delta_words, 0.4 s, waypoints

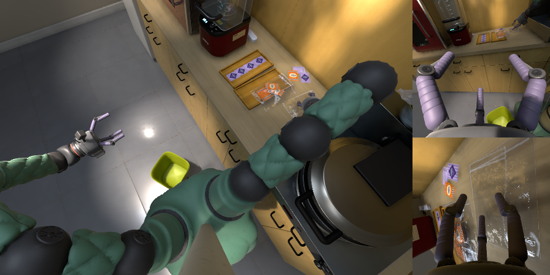R 530 831 547, 26 68 69, 69 37 -62, 60. L -352 669 321, 78 7 62, 62 -28 -74, 102. Camera 1717, 0 93 38, 100 0 0

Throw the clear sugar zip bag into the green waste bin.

R down 12 L tipaway 0
